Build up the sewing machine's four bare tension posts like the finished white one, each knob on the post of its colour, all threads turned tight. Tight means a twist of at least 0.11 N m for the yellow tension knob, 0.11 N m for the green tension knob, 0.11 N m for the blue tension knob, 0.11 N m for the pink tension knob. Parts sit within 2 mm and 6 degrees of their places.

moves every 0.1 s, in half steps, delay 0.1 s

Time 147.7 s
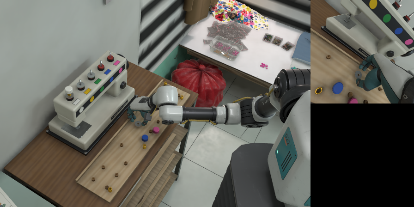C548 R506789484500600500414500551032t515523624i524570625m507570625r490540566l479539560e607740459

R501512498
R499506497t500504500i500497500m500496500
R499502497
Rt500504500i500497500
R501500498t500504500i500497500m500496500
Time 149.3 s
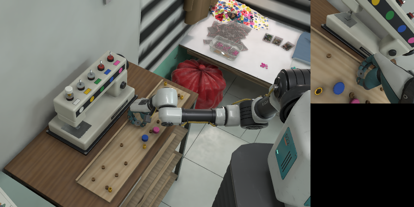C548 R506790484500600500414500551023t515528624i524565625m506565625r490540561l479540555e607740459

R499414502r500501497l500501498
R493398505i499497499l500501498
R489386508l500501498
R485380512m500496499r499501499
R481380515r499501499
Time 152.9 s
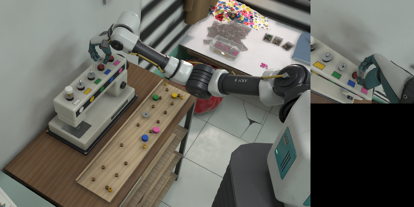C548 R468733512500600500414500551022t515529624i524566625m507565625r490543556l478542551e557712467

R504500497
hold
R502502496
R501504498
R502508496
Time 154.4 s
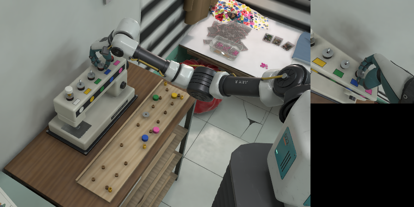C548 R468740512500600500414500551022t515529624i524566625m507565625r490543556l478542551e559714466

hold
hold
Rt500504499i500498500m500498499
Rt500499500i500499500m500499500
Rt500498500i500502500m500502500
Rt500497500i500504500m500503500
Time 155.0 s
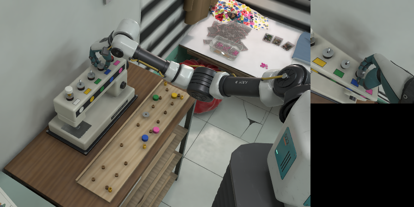C548 R468741512500600500414500551023t515528624i524566625m507565625r490543556l478542551e559714466

Rm500503500
Rt500498500i500501500m500503500r500500501
Ri499500500r500497503l500500503
Rt500499500i499500500r500498506l501498505
R503488499t500499500i500501500r500499504l501497504
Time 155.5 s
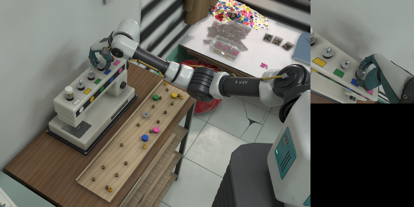C548 R468741512500600500414500551030t515525624i524569625m507569625r490542557l478542552e559715466

R503474499r500500503l501498504
R508456497r500500502l500500503
R518444491
R541452483r500500502l500500502
R574476471r500500502
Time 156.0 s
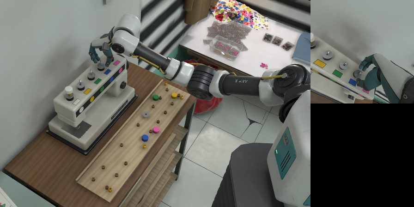C548 R470733511500600500414500551031t515524624i524570625m507570625r490540563l478540558e561714469

R596508462r500500502
R604532460r500500502
R599550461r500500502l500500501
R590562461
R581574466
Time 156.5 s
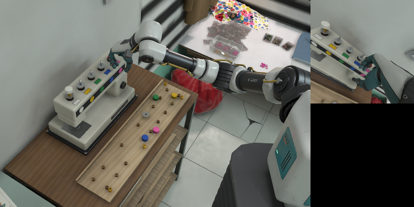C548 R489737504500600501414499551031t515524624i524570625m507570625r490540565l479539559e585718481

R571584472498502499500
R563594479
R555600481498500499500
R548602487
R543604491500498500500
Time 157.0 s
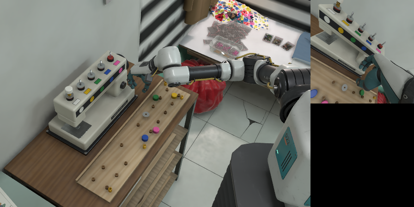C548 R506758498500600500414500552031t515524624i524570625m507570625r490540566l478539560e608715488

R535600493
R525592495
R513574496
R505556498
R501538498
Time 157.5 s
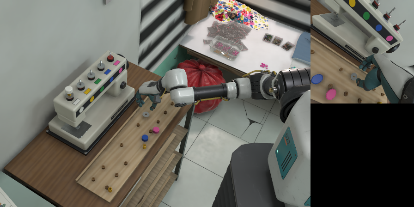C548 R514781497500600500414500551031t515524624i524570625m507570625r490540566l478539560e615726478

R501524498
R501512498
hold
hold
hold
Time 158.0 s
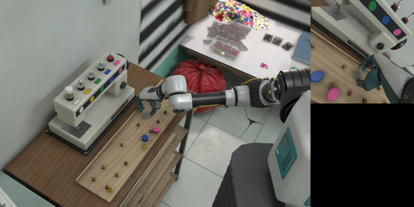C548 R514787497500600500414500551031t515524624i524570625m507570625r490540566l478539560e615730473

hold
hold
R496496498
hold
hold
R500498500
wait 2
R499506497
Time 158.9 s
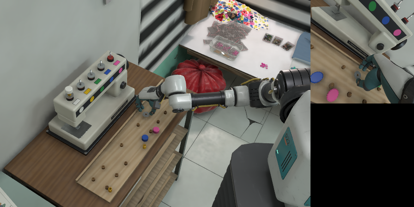C548 R513787497500600500414500551031t515524624i524570625m507570625r490540566l478539560e614730473

R499514497
R500520496
R501518498
R501514498
R500508500t500504500i500496500m500496500
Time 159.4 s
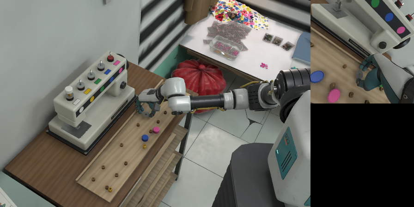C548 R514791497500600500414500551031t515524624i524570625m507570625r490540566l478539560e614732471

R499502497
R499500497m500496500
R499500497t500503500i500496500m500496500
R501500498t500499500m500501500
R501500498i500499500m500501500
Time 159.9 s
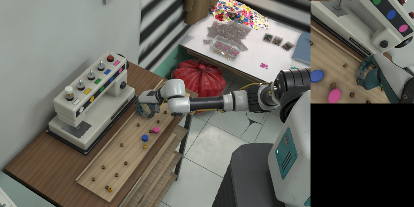C548 R513792497500600500414500551024t515527624i524566625m507566625r490540566l478539560e613733470

Rt501504499i499500500m500499500r500500499l501500499
Rt501510498i499499499m499496499r500500497l501500497
Rt501506499m500497499
Rt500503499r500500497
R501492498t500504499i500496499m500497499r500500497l500500498
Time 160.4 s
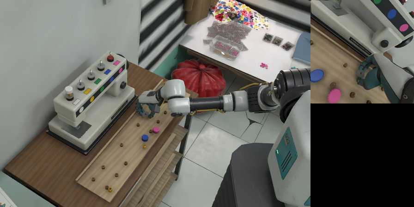C548 R514793497500600500414500551023t515528624i524566625m506566625r490540564l479539558e613733470

R501486498t500505499l500500498
R500470500t500506499r500500497l500500498
R499454497i499498500m500497499r500500497l500501498
R494434503r500501498l500501498
R485418512
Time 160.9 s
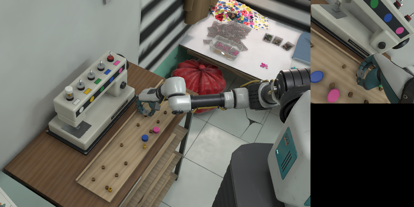C548 R513788497500600500414500551023t515528624i524565625m506565625r490540560l479540555e614731473

R472402524
R462390530r499501499l500501499
R457382531500502500500
R456380533
R453382534
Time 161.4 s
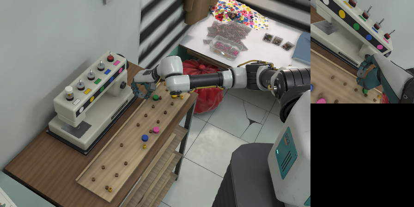C548 R506763504500600500414500552023t515528624i523565625m506565625r490542558l478541553e607714488

R451386538
R445390541
R437396546
R428410551
R423432552
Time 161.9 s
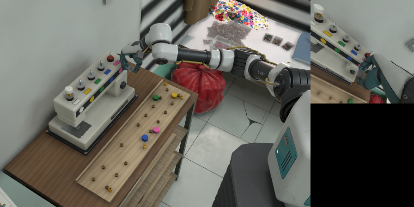C548 R494740513500600500415500552023t515528624i523565625m506565625r490542558l478542553e594710489

R423456548502498501500t499507499i500496499m500496499r500501499l500500499
R431480541t499508498r500501498
R450496530t500508498
R469504520t501509498i499496499m500494498l500500499
R486504510r500501499
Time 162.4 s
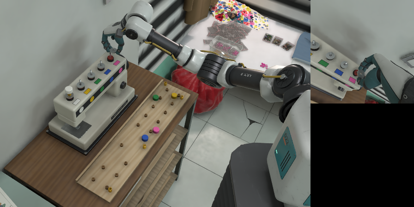C548 R478731524500600499414500551022t513528624i524565625m507566625r490542557l478542552e566709477

R496504503
R500502500
hold
hold
R502496496500500500500
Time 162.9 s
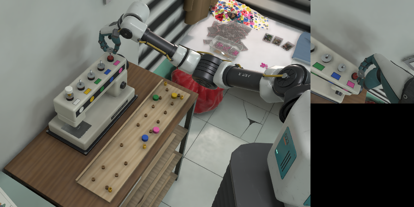C548 R475732526500600500414500551022t514528624i523564625m507565625r490543556l478542551e563709475

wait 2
R505498496
R505502494
R505502496
R502500496
R501498498
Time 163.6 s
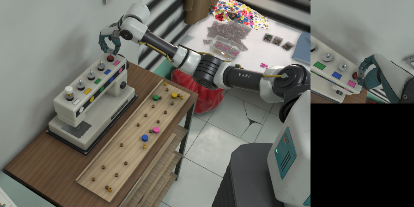C548 R476733525500600500414500551022t514528624i523564625m507565625r490543556l478542551e564709475

R502500496
hold
R504500497
R504500497
R504504497
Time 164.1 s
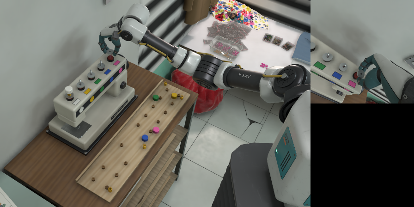C548 R475734525500600500414500551022t514528624i523564625m507565625r490543556l478542551e564709475

R502506496
R501508498
R503508499
R504508497
R502508496
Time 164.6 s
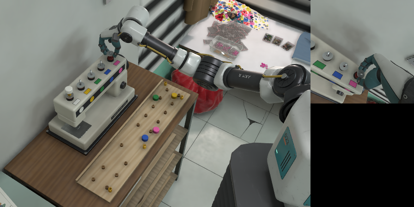C548 R475737525500600500414500551022t514528624i523564625m507565625r490543556l478542551e564710475

R502508496
R502510496
R504510497
R504506497
R504504497
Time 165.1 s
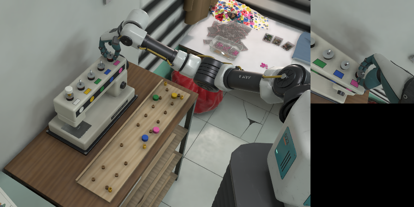C548 R475740525500600500414500551022t514528624i523564625m507565625r490543556l478542551e565711475

hold
hold
R501498498
hold
hold
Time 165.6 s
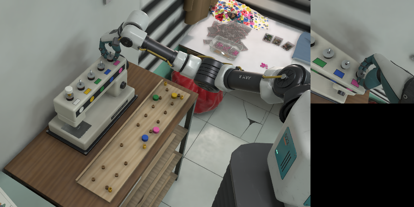C548 R475741525500600500414500551022t514528624i523564625m507565625r490543556l478542551e565712474

hold
R504496497t502509498i500496499m499494498
hold
hold
hold
hold
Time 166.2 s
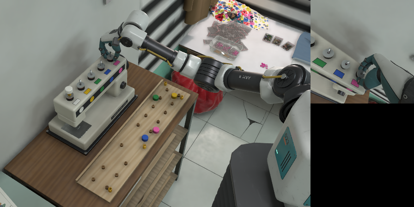C548 R475741525500600500414500551022t515528624i524564625m506564625r490543556l478542551e565712474

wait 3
Rt500508498i500497499m500496498
Rt500503500i500499500m500498500
Rt500499500i500501500m500501500
Rt500497500i500503500m500503500
Rt500496500i500504500m500504500
hold
Rm500503500r500498502l501499502
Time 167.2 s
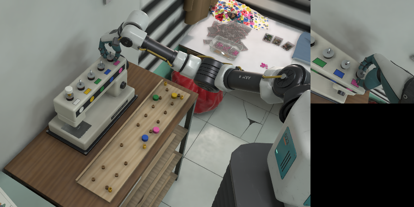C548 R476741525500600500414500551029t515524624i524568625m506568625r490543556l478542551e565712474

Ri500502500r500497504l501498503
R502494496r500498507l501498506
R502484496l500499503
R502468496i499500500r500500503l500500502
R508448493r500500502l500500502
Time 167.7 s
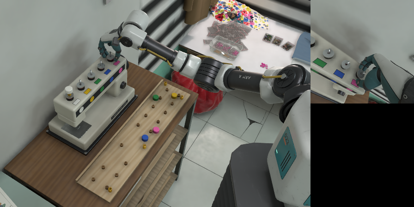C548 R475739525500600500414500551032t515523624i524570625m506570625r490541563l478539556e565711475

R516436486t500504500i500497500m500497500r500500503l501500504
R535442459500492500500t500506500i500496500m500496500
R550460429500482500500i500496500m500496500
R556486401501468498500t500504500i500496500m500496500
R549502388498462499500t501503499i500499500m500499500
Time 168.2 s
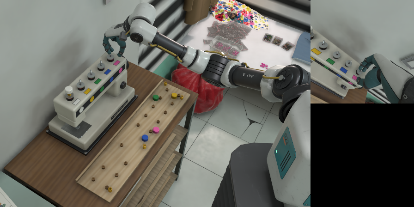C548 R482729516500600501411499545023t515528624i524566625m506566625r490541566l479539560e572711480

R537516382498458499500t500501500i500499500m500498500
R525520378498456499500t500503499i500499500l500500499
R516524378498454499500t500500501l500499500
R509526379498456499500t500502500m500499500l500500499
R505528378498456499500t500499500i500499500l501500500
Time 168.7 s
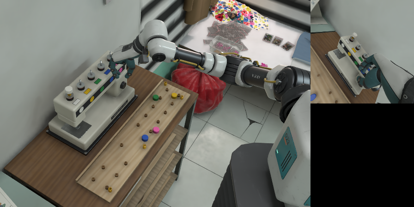C548 R490734486500600501400500508018t515531624i524564625m506564625r490541566l478539560e588716483

R500530378498456499500t500499500
R497530381498456499500
R494532382498458499500
R491536383500458500500
R490538384500458500500
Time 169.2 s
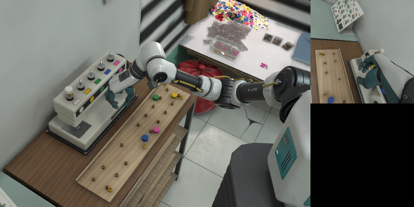C548 R489741461501600500403501477018t515530624i524563625m506563625r490541566l479539559e583728470

R491542387500456500500
R491546392500458500500
R490552393500458500500
R489556395499458502500
R488564397500456500500
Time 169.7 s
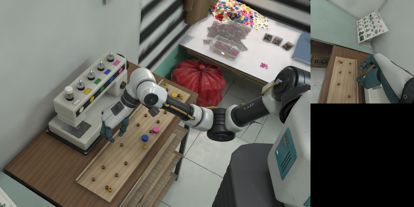C548 R487753435500600500417500444018t515530624i524563625m506563625r490541566l479539559e576739444

R489570404500456500500
R489578413500458500500
R491586426499460502500
R495588441499468502500
R497584458500478500500
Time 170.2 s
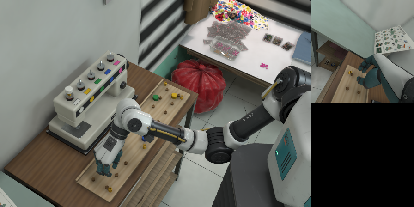C548 R484772414500600500441500419018t515530624i524563625m506563625r490541566l479539559e572741424

R498568474500488500500
R500552487
R501532494
R502520496
hold
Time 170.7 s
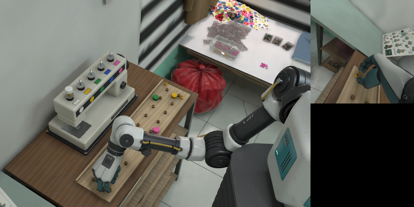C548 R483786410501600500447500415018t515530624i524563625m506563625r490541566l479539559e571741420

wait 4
R503498499
hold
hold
R503496499
hold
hold
R501506498
R501514498
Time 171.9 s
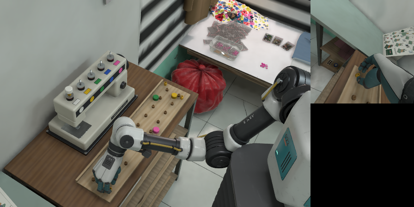C548 R484787410500600500447500415018t515530624i524563625m506563625r490541566l479539559e571741420

R501518498
R503516499
R503512499
R503508499t500505500i500496500m500496500
R501502498
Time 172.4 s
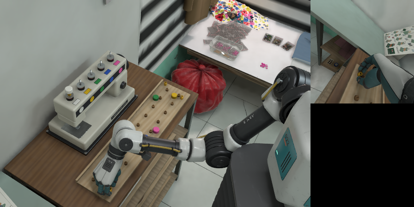C548 R484792410501600500447500415018t515530624i524563625m506563625r490541566l479539559e572741420

R501500498t500505500i500496500m500496500
R501500498t500505500i500495500m500496500
Rt500504500m500496500
Rt500505500i500495500m500495500
Rt500503499i499499500m500499500
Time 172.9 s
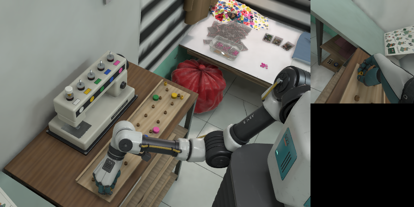C548 R484792410500600500447500415006t515536625i524557626m506558625r490541566l479539559e571741420

Rt501507497i499498498m500498498r500500499l500500499
Rt501511496i499496498m500497497r500500497l500500497
hold
R501492498i499494498m500495498r500500497
R503480499t500508497r500500497l501501498
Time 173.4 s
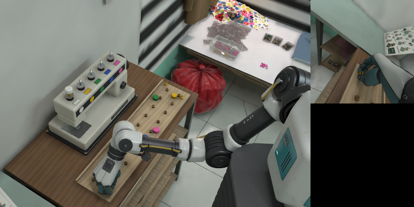C548 R484792410500600500447500415004t516538624i524557625m506558625r490541563l479539557e571741420

R503462499l501501498
R501444503r500500497l501501498
R500424509502508501500t501509497l500500498
R499406520502522501500r500501497l500500498
R499396531500536500500
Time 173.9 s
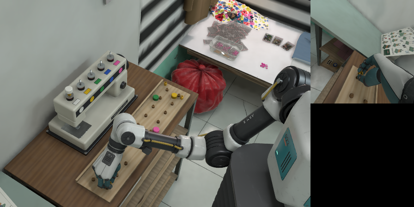C548 R483781411500600500445500417004t515538624i524556625m506557625r490541559l479540554e571741420

R497392544500546500500r500501498l500501498
R495392556500552500500
R494398564500554500500
R490404571500554500500i499496499r499501499l500501499
R486408578500554500500
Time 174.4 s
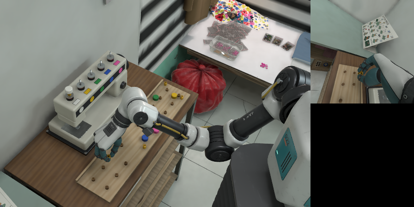C548 R482757424500600500417500444004t515538624i524556625m506557625r490542557l478541552e572741426

R485414585500554500500
R482420590500554500500
R479430593500554500500
R474436597500554500500
R468442601500554500500
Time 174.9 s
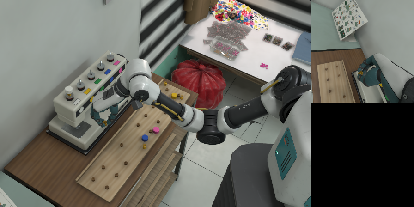C548 R477738445500600499401500486004t516538624i524557625m506557625r490542556l478542551e566736438

R463448600502554501500
R456456601503554499500
R451466598503554499500
R444476595502554501500
R439488586502550501500
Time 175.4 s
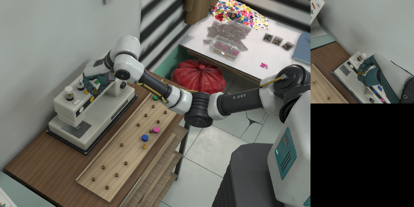C548 R467728470500600500405501530004t516538624i524557625m506557625r490542556l478542551e556725447

R440496572502538501500
R445502553502522501500
R458506537
R471506521
R485506508
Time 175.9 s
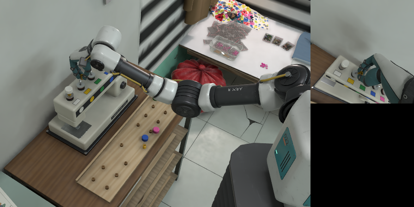C548 R454728484500600500414500551004t516538624i524557625m506557625r490542556l478542551e544712447

R494504499
R499502497
R502500496t500509497i499495498r500501499
hold
hold
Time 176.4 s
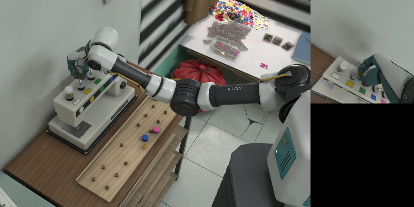C548 R452730485500600500414500551004t515538624i524556625m506557625r490543556l478542551e543711447

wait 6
R504496497
R505500496
R505502496
hold
R502500496
